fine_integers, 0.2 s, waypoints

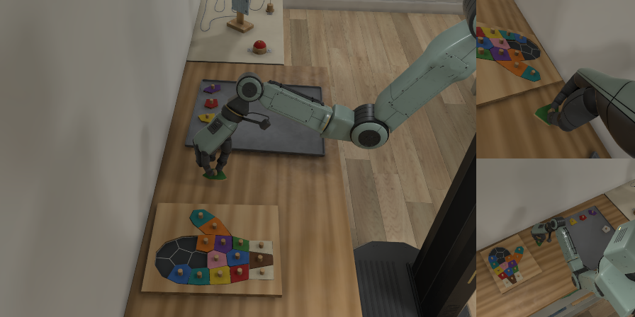R 694 20 70, 1 1 -100, 82 57 2, 0, tips 19 42 148, 21 70 151, 8 53 85, -13 49 76. Base. Camera 586 976 1046, 3 -72 -70, -100 -5 1
69389,1984,7001,14470,27831,287,11,1926,4191,14834,2136,6970,15065,787,5254,8529,-1332,4865,7631,0,0,0

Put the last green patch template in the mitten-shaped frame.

71330,7781,6890,16906,26314,347,0,1940,4432,14779,2148,6739,15004,781,5251,8563,-1335,4866,7622,0,3,-4
